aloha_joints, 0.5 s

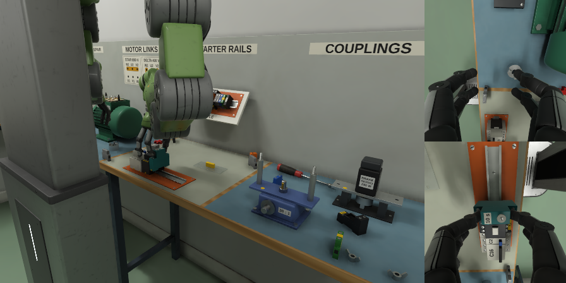R joints -57 -13 62 61 125 142 3, 302 152 98, 0 0 -100, -100 0 0, 38, tips 19 -26 146, 18 28 147, -18 59 148, -18 -58 148. L joints 59 -20 83 47 125 141 -114, 292 547 140, 0 0 -100, 100 0 0, 61, tips 19 38 147, 18 -39 147, -18 -39 147, -18 38 147. Torso joints 742. Base. Camera -328 -606 439, 75 58 -30, 62 -79 1
[1.024, -0.354, 1.447, 0.815, 2.185, 2.459, -1.981, 0.48, 0.019, 0.038, 0.147, 0.018, -0.039, 0.147, -0.018, -0.039, 0.147, -0.018, 0.038, 0.147, -1.003, -0.225, 1.077, 1.065, 2.180, 2.474, 0.044, 0.30, 0.019, -0.026, 0.146, 0.018, 0.028, 0.147, -0.018, 0.059, 0.148, -0.018, -0.058, 0.148, 0.742, 0.000, 0.000, 0.000]

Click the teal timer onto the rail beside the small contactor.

[1.024, -0.356, 1.473, 0.803, 2.169, 2.480, -1.997, 0.49, 0.019, 0.038, 0.147, 0.018, -0.039, 0.147, -0.018, -0.039, 0.147, -0.018, 0.038, 0.147, -1.005, -0.201, 1.049, 1.059, 2.192, 2.457, 0.059, 0.18, 0.019, 0.013, 0.126, 0.018, -0.025, 0.116, -0.018, 0.059, 0.148, -0.018, -0.059, 0.148, 0.735, 0.000, 0.000, 0.000]
